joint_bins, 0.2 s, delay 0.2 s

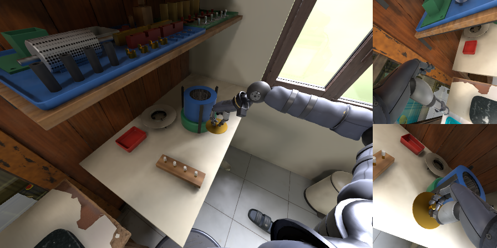R joints 75 69 -79 108 88 -52 -7, 523 -263 145, 0 1 -100, 72 69 1, 4, tips 15 38 124, 25 61 125, 6 54 124, -10 43 56, -22 42 51. L joints 125 94 -63 124 105 -110 33, 300 399 432, 0 0 -100, -100 0 0, 96, tips 15 12 123, 21 -106 124, 4 -106 125, -13 -107 122, -28 -104 102. Torso joints 679. Base. Head -13 46. Camera 129 -19 592, 68 -16 -72, -23 -97 0

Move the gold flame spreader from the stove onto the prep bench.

118 122 117 119 122 146 123 0 128 128 128 128 128 128 128 128 128 128 128 128 128 128 128 128 128 128 128 128 128 128 255 128 128 128 128 128 128 128 128 128 128 128 128 128 128 128 128 128 128 128 128 128
